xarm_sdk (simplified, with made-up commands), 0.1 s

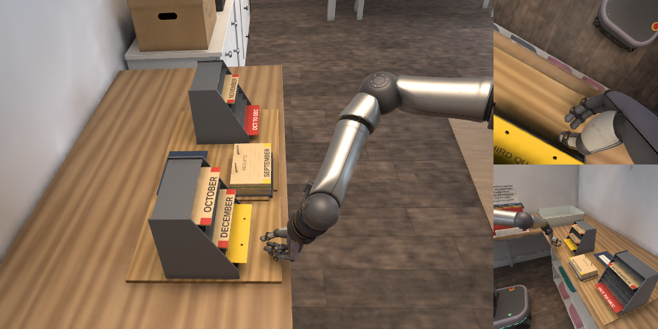R 560 -64 823, 87 -26 -41, -40 11 -91, 12, tips 12 27 105, 20 51 105, 6 52 106, -8 34 55. Base. Camera 474 540 1561, 15 -76 -64, -99 -15 -6
arm.set_servo_cartesian([560.4, -63.6, 823.2, -114.4, -0.2, -106.3])
arm.set_gripper_position(123)
arm.move_thumb(12.2, 27.4, 104.5)
arm.move_index(20.2, 51.4, 104.9)
arm.move_middle(5.9, 51.9, 105.6)
arm.move_ring(-8.4, 33.6, 55.1)
base.move(0.0, 0.0, 0.0)

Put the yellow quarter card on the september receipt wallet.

arm.set_servo_cartesian([562.2, -21.0, 824.6, -114.4, -0.2, -118.8])
arm.set_gripper_position(121)
arm.move_thumb(12.2, 27.9, 104.6)
arm.move_index(20.1, 50.7, 104.9)
arm.move_middle(5.8, 51.8, 105.7)
arm.move_ring(-8.4, 33.6, 55.2)
base.move(0.0, -0.1, 0.0)
